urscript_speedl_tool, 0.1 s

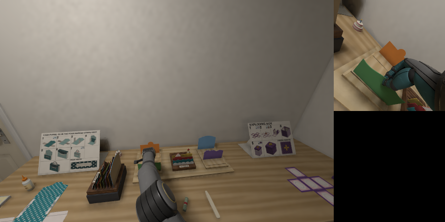R -123 625 581, -1 100 5, -12 -5 99, 0, tips 13 34 104, 18 44 105, 4 43 105. Base. Camera 742, 0 38 92, 100 0 0

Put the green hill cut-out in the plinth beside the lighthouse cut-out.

speedl(in_tool([-0.003, 0.001, -0.018, 0.00, 0.00, 0.00]), a=5)
rq_move(255)
set_thumb([0.000, 0.000, 0.000])
set_index([0.000, 0.000, 0.000])
set_middle([0.000, 0.000, 0.000])
set_base([0.000, 0.000, 0.00])
